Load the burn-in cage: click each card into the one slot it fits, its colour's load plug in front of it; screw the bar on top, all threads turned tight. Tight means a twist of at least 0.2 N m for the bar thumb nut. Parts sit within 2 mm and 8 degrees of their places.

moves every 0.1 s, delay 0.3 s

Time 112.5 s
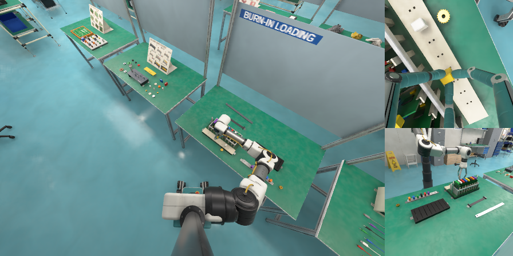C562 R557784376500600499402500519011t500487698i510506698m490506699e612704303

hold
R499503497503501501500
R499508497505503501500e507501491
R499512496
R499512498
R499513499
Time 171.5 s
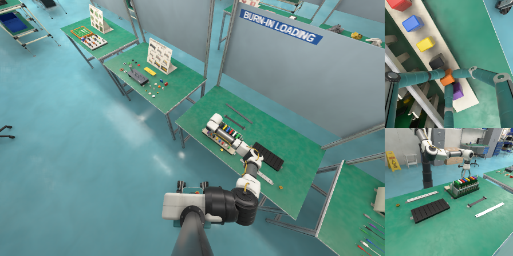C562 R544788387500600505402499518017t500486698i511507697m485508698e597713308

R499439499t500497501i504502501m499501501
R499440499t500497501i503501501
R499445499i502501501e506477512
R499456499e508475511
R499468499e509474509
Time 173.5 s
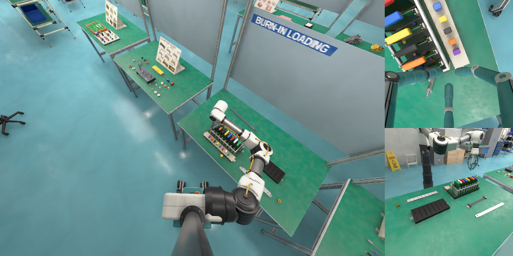C562 R547751387500600505402499518024t500482699i516509699m484509699e609697318

B527458545
B521466536
B514477525
B508488512
hold
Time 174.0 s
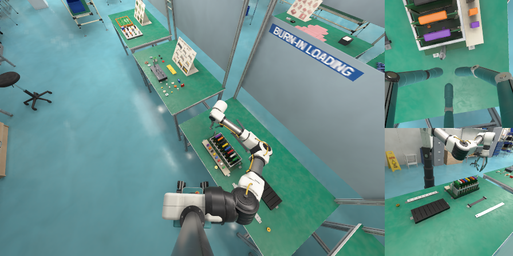C562 R543751386499600505402498518024t500482699i516509699m484509699e601697316

hold
hold
hold
hold
hold
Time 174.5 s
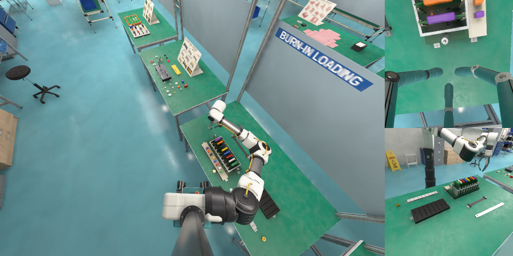C562 R542751387500600505402499518024t500482699i516509699m484509699e601697316

hold
hold
hold
R499489499t500498500i501501500m498501500
R501479499t500493500i506504500m493504500e506485503
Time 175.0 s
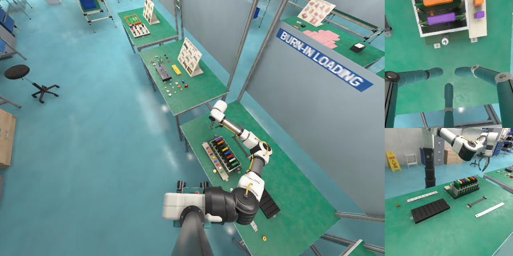C562 R544751387500600505402499518024t500482699i516509699m484509699e603697315

R510472499500498500500t500488500i511506500m489506500e514475501
R523473498500495500500t500485500i514508500m486508500e521475495
R542481496499492500500t500489500e528481485
R558490495499489499500e533485477
R571496495499487499500
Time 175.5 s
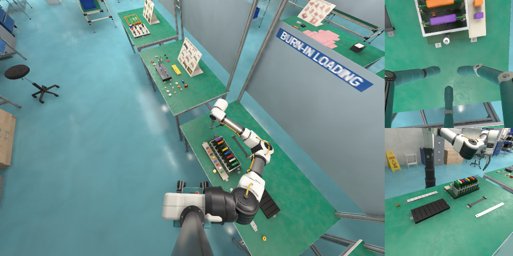C562 R547745387500600505401499517044t500471699i524514699m475514699e607690315

R577498495499485499500
R580498495499485499500
R581499495499485499500
R581499495499485499500
R580499495499485499500
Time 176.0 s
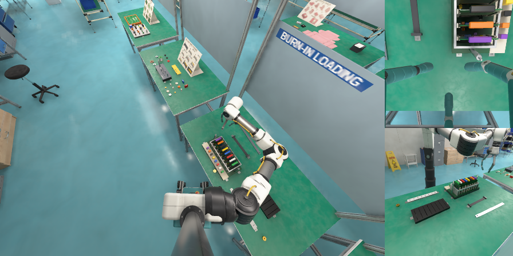C562 R573742385500600504400500499061t500463699i532519699m468518699e622684304

R580498494498484499500
R579498494498484499500
R575501495499485499500
R567507495500487499500
R551522496500490499500e504499494
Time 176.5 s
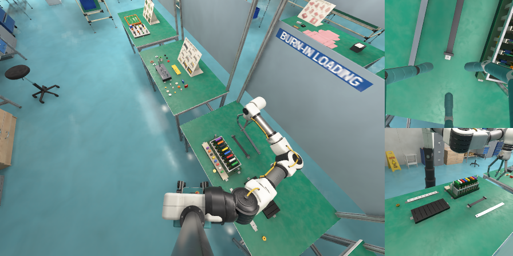C562 R609742384499600501403500476061t500463699i532519699m468518699e630679293

R534537497500493499500e499510498
R517556498
R506569499
R501577499
R499578499
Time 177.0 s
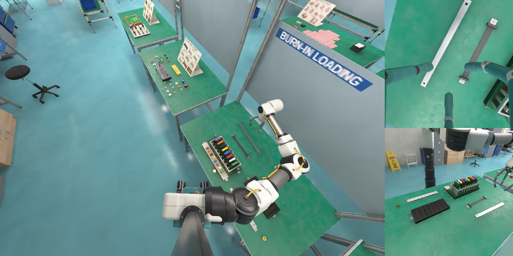C562 R633751383499600500408499461061t500463699i532519699m468518699e631680291

R498573499
R498564498
R499548498
R499533498
R499517499
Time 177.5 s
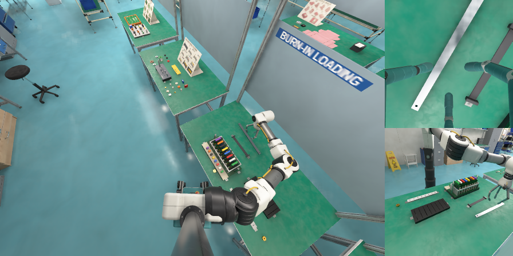C562 R634783383500600500408499460061t500463699i532519699m468518699e625693293

hold
hold
hold
hold
hold
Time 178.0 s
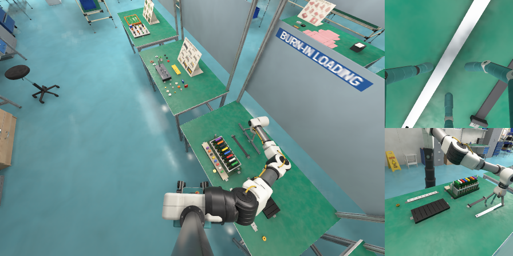C562 R634795383500600500408500460061t500463699i532519699m468518699e622697294

hold
hold
R499497499
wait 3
Ri489494500m511494500
Ri490494502m510494502
Ri490494502m510494502
Ri489493501m511494501
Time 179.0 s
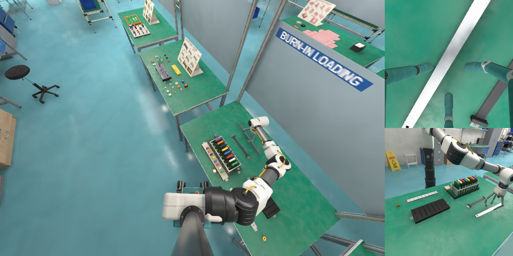C562 R634795383500600500408500460057t500463699i529517699m470517699e622697294

Ri486492499m513492499
Ri487493498m513493498
hold
hold
Ri499499500
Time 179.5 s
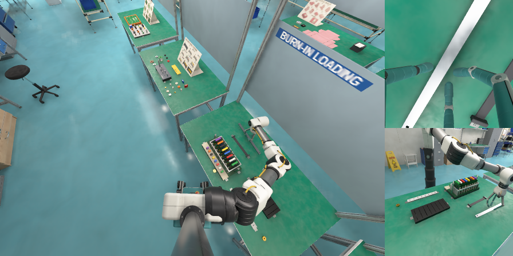C562 R634795383500600500408500460026t500463699i509505700m490505700e622697294

Rm501499500
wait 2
R499504498
R499510497
R499514496
R499513497
R498508498500500500500
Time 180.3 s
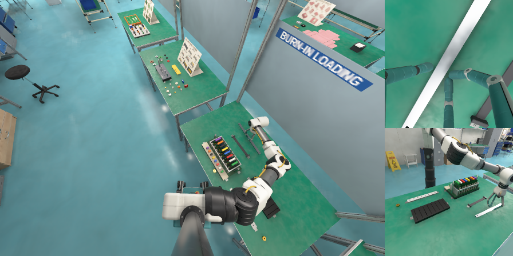C562 R634796383500600500408500460021t500463699i506503700m494503699e622697294

hold
hold
hold
Rt500505500i496498500m504498500
hold
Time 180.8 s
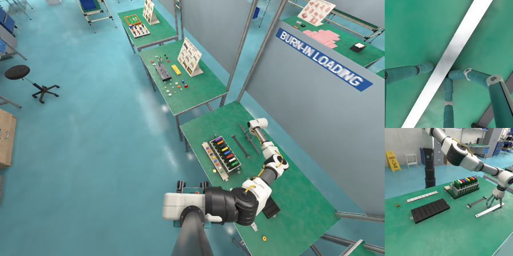C562 R634800383500600500408500460021t500463699i506503699m494503699e621699295

Rt500505500
Rt500502500i497499499m503499499
Rt500506499i490495496m510495496
Rt500512497i483491492m517491492
Rt500516495i479489489m521489489
Rt500514496
R499494499t500515497i478489490m522489490
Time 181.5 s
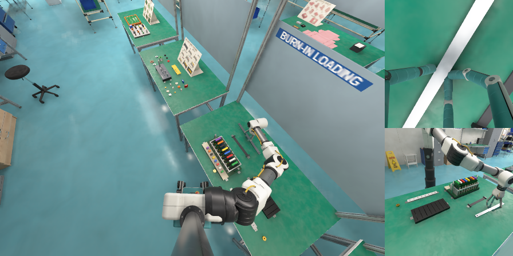C562 R634800383500600500408500460012t500470699i504501699m496501699e621699295

R499485499t500515497
R499469499
R499453499e514479495
R499440498
R499433498
R499432498t500505499i478495490m522495490
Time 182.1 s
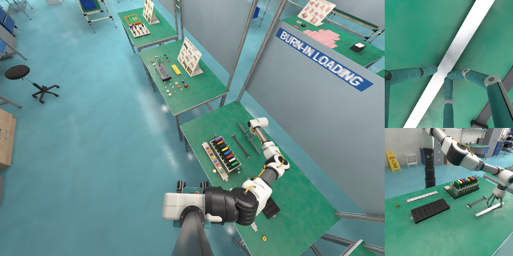C562 R634795382500600500408500460012t500471699i504501699m496501699e624695293

R499431499t500494504i498507501m501507501
R494434496t500496504
R488439492t500499503
R476452483499499500500t500504500
R463467475t500505500
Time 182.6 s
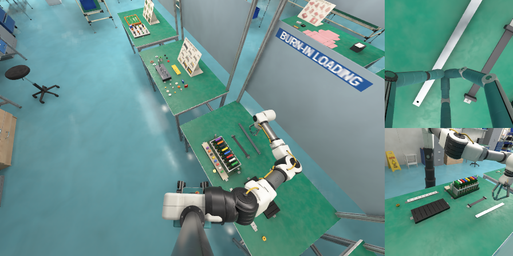C562 R634767383500600501408500460006t500481698i504498700m495498700e630684289

R452482467499498500500t500505500
R445492463499498501500t500505500
R442496462500498501500t500505500
R442498462500498501500t500505500e508495482
R442499462499498501500t500505500e506496486
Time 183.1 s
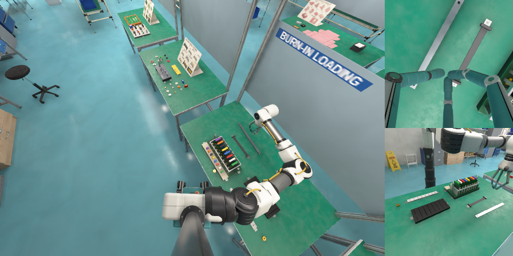C562 R621751374501600500409501459003t500487700i505502700m495502700e636679281

R442499462499497501500t500505500e504497490
R442500462t500503500i497499499e503499492
R442499462499498501500t500505498i492495497m508496497
R442499461499498501500m509495497
R443499462t500505498
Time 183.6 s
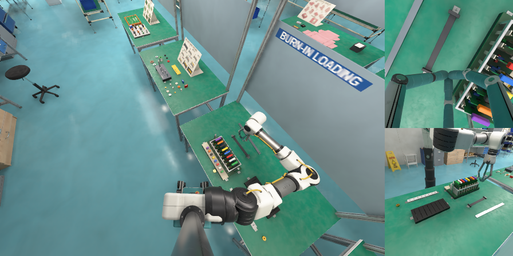C562 R596751357501600500410501456000t500493700i505503700m495503700e639678275

R447501465500498500500
R455503470500498500500
R468507478
R481513487
R491514494m508496497
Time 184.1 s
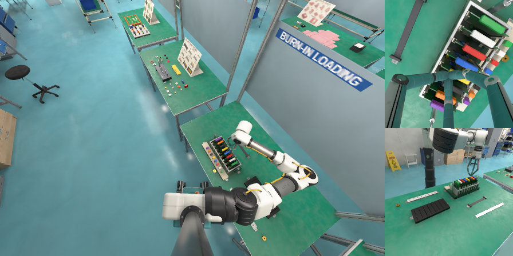C562 R573751342501600501412501453000t500493700i505502700m495502701e637682277

Ri493496497
Rm507496497
hold
R499499499
hold
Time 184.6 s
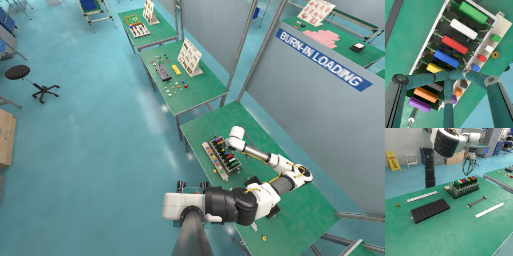C562 R567756337500600500412500452000t500493700i505502700m495502700e636685278

hold
hold
R499500499
hold
Ri494496497
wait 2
Rt500497499i502501499m498501499
hold
Rt500497499
Rt500495500
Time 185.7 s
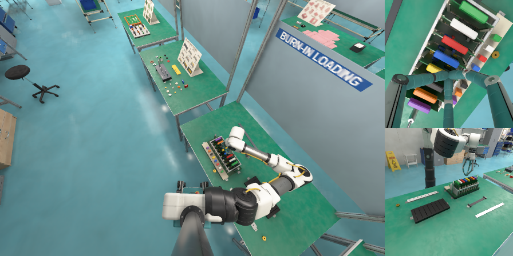C562 R567756337500600500412500452000t500493700i505502700m495502700e636685278

Rt500494500
Rt500494500i499500500m501500500
Rt500493500
Rt500492501
Rt500492501
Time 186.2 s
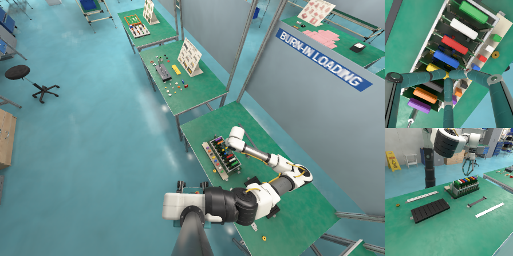C562 R567756337500600500412500452007t500485699i507503699m493503699e636685278

Rt500492501
Rt500493500
Rt500493500
Rt500493500
R499497500t500493500
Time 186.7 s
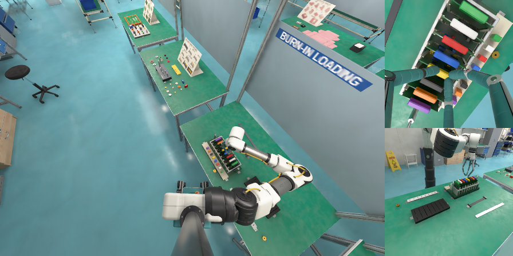C562 R567756337500600500412500452015t500472700i506503699m494503700e636685278

R499489500
R501479501
R509473505
R519474512
R535482522500501500500
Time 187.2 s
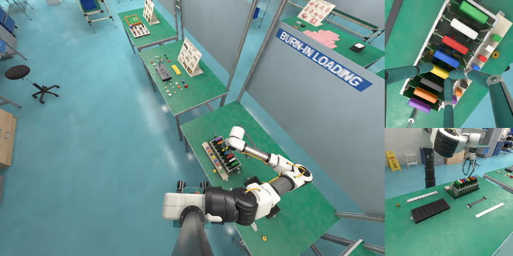C562 R567754337500600500412500452021t500462700i506503699m494503700e636684278

R548490532500502500500
R559496539500503500500
R565498542500503500500
R567499543
R567498544500502499500
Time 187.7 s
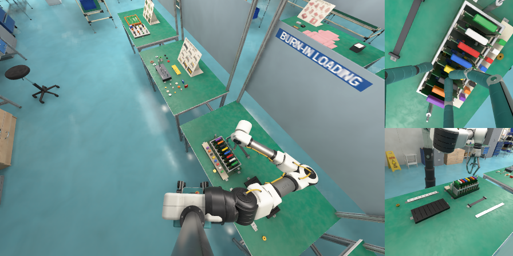C562 R580747346500600500411500454021t500462700i506503699m494503700e639679276

R567498544501503499500
R567498544501503499500
R566500542501503499500e491501522
R562502540
R552512533501502499500
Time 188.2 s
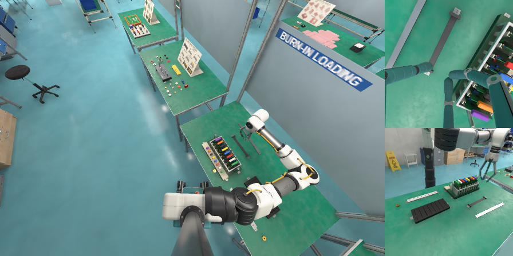C562 R609747366499600499410499457021t500462700i506503699m494503700e637678280

R539525525
R523545514
R510562507
R502574501
R500577500
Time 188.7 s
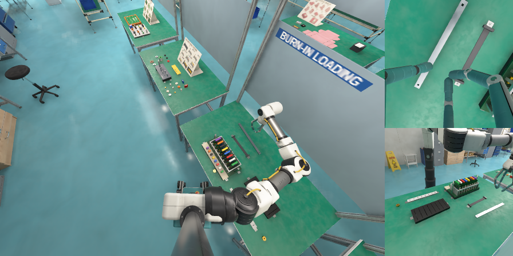C562 R632752381498600499408498460021t500462700i506503699m494503700e631681289

R499573499
R499564499
R498548498
R498533498
R498517498
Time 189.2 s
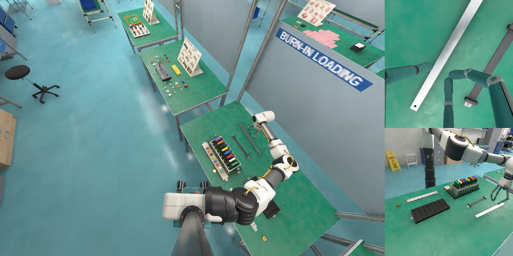C562 R634784383499600499408499460021t500462700i506503699m494503700e625693293

R499507499
hold
hold
hold
hold
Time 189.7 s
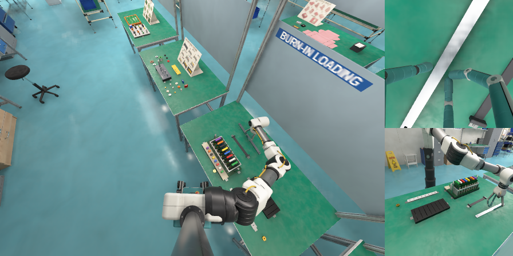C562 R634795383499600500408499460021t500462700i506503699m494503700e622697294

hold
R499497498
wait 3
R499504499
R499509498500501499500
R499513498
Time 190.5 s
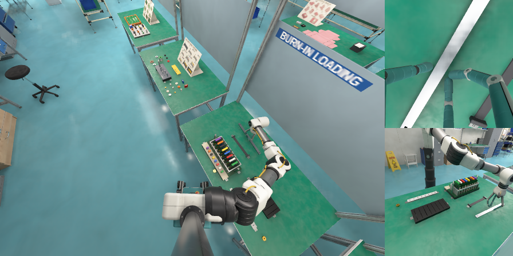C562 R634795383499600500408500460021t500462700i506503699m494503700e622697294

R499512498
R499507499e495501507
R499502499500500500500
R499499499
hold
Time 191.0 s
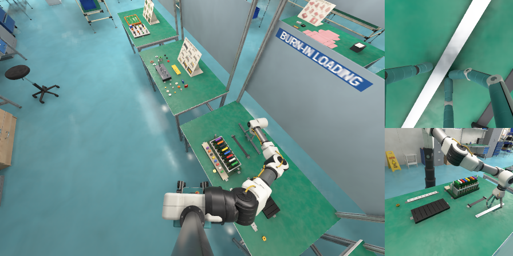C562 R634800382500600500408500461021t500462700i506503699m494503699e621699295

Ri499501501m500501501
Ri498501501
R499499499499500502500
R500499499498500503500m501501500
R499499500499500503500i498501500
hold
R498499499500500501500i500499499m500499499
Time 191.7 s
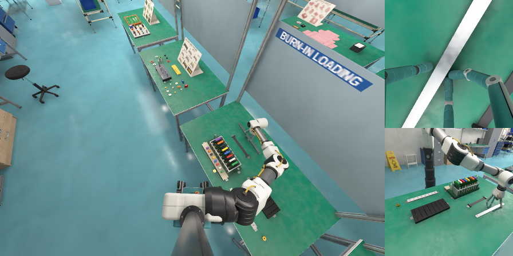C562 R634800383499600499408499461021t500462700i505503700m494503700e620698297

hold
hold
Rt500503500i497498500m503499500
Rt500505500m504498500
hold
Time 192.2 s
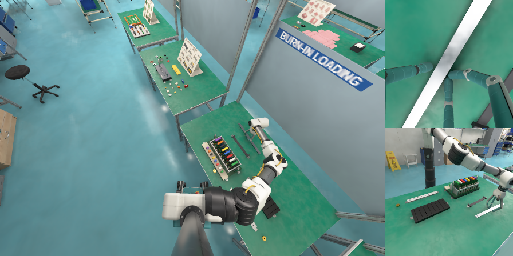C562 R634800383497600498408496461021t500462700i505503700m494503699e620698297

Rt500505500
Rt500505500
Rt500501500m503500499
Rt500506499i489495496m510496496
Rt500512497i482491492m518491492
R498497498t500517495i477488488m523488488
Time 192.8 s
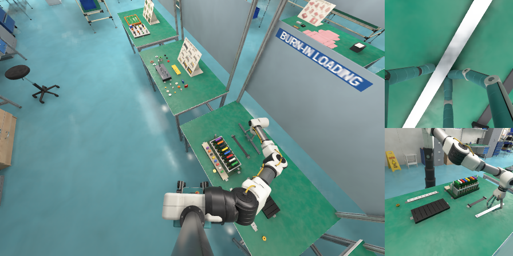C562 R634800383497600498408496461015t500468700i505501700m495502700e620698297

R498494498t500515496m522489489
R499490499t500515496i477488488m523489489
R500487499i477488489
R499485499
R498484498
hold
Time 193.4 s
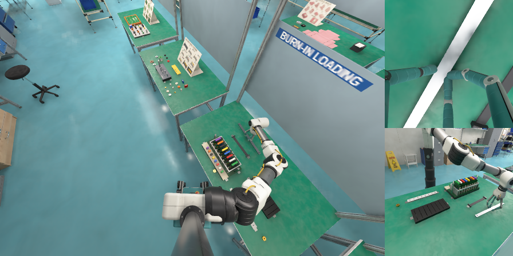C562 R634799382497600498408496461012t500471698i504500700m496501699e620697296

R499492499
R499496499
hold
hold
R499487499
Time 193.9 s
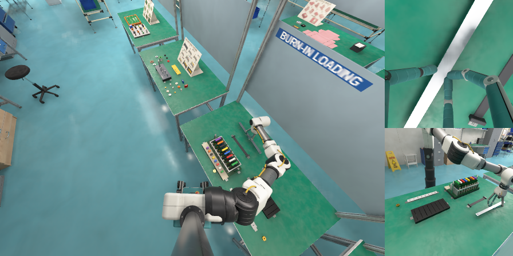C562 R634795382497600498408496461012t500471698i504501700m496501699e622696295

R499475499
R499458499
R498447498
R499439498
R498437498
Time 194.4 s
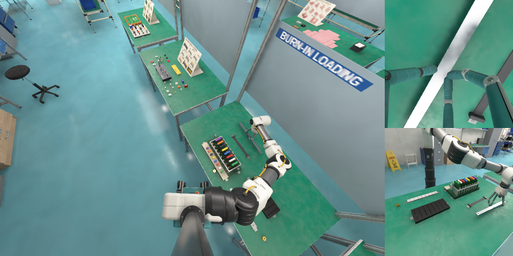C562 R634790382497600498408496461012t500471698i504501700m496501699e624694294

R497435498
R494437496
R485444489
R473454482499499500500e512483486
R461470473499498501500
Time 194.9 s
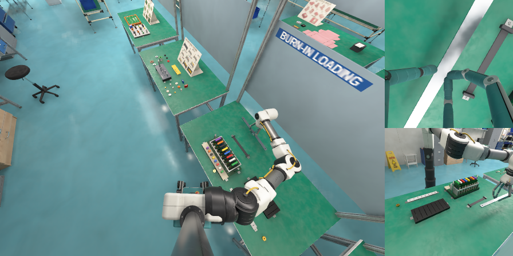C562 R634765382497600499408496461012t500471698i504501700m496501699e630684290

R453483469
R448494465499498501500
R446498465499498501500
R446498465499498501500
R446498465499498501500
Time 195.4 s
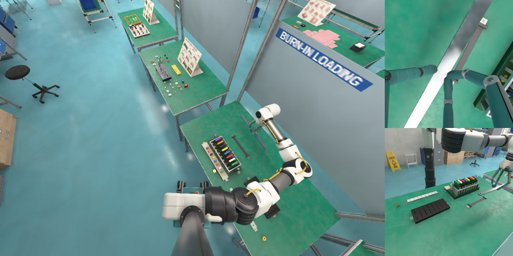C562 R620750373497600498409496459012t500471698i504501700m496501699e636679282

R447498465499498501500
R447499465499498501500
R447498465499498501500
R446499465499498501500
R446498465499498501500
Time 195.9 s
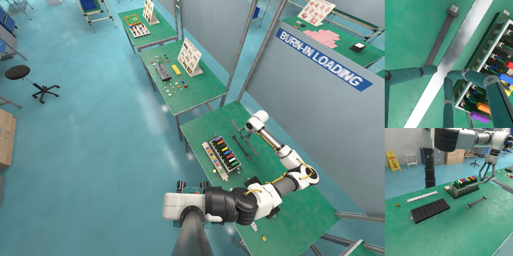C562 R598750358496600497410496457012t500471698i504501700m496501699e638679276

R447499465499498501500
R452501468e498504503
R460504473
R473509482500499501500
R485514490
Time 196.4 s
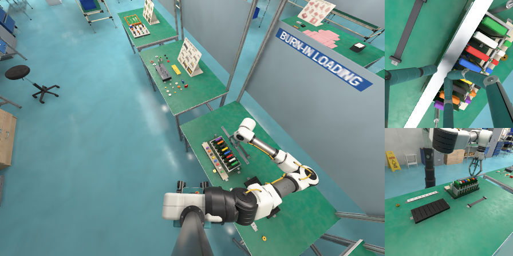C562 R575750343496600497411495454012t500471698i504501700m496501699e638681276

R493512495
hold
hold
hold
hold
